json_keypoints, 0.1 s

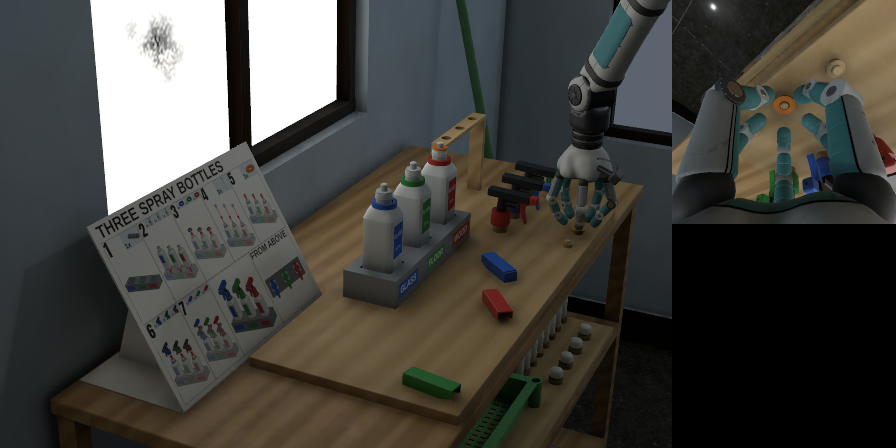R 449 -310 52, 0 0 -100, 100 -5 0, 44, tips 0 -30 146, 28 -9 146, 18 24 146, -18 24 147, -28 -9 147. Base. Camera -51 1645 882, 43 -81 -40, -88 -47 1
{"arm": {"points": [449.1, -309.7, 172.1, 416.7, -308.8, 52.2, 480.6, -311.7, 52.0], "thumb": [0.0, -29.9, 146.5], "index": [28.1, -8.9, 146.1], "middle": [17.8, 24.1, 146.3], "ring": [-17.8, 24.4, 146.8], "little": [-28.1, -9.4, 146.6]}, "base": [0.0, 0.0, 0.000]}

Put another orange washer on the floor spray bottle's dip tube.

{"arm": {"points": [448.6, -310.1, 161.1, 417.0, -308.4, 41.1, 480.7, -311.2, 41.2], "thumb": [0.0, -30.0, 146.5], "index": [28.2, -8.8, 146.0], "middle": [18.0, 24.1, 146.2], "ring": [-17.8, 24.5, 146.8], "little": [-28.2, -9.5, 146.5]}, "base": [-0.1, -0.1, 0.000]}
